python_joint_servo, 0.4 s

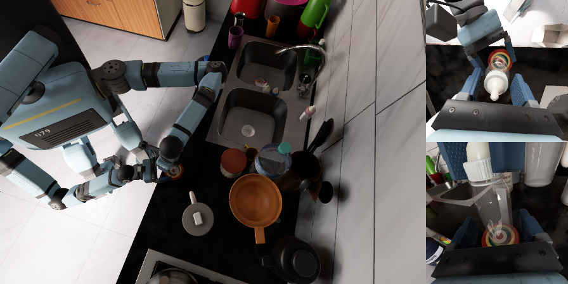R joints 38 -8 -64 95 -156 31 10, 461 310 966, 32 95 -8, 95 -32 0, 80. L joints 93 67 -81 119 -70 94 -90, 465 324 1053, -13 -21 -97, -59 80 -10, 58. Torso joints 221. Camera 768 356 1871, -33 19 -92, 47 88 1
right.servo_j([0.672, -0.142, -1.122, 1.666, -2.718, 0.549, 0.166])
right.gripper.move(0.080)
left.servo_j([1.628, 1.162, -1.415, 2.073, -1.215, 1.647, -1.571])
left.gripper.move(0.058)
torso.move(0.221)

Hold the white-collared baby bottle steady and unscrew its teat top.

right.servo_j([0.682, -0.168, -1.132, 1.619, -2.741, 0.528, 0.185])
right.gripper.move(0.046)
left.servo_j([1.648, 1.118, -1.413, 2.142, -1.410, 1.743, -2.178])
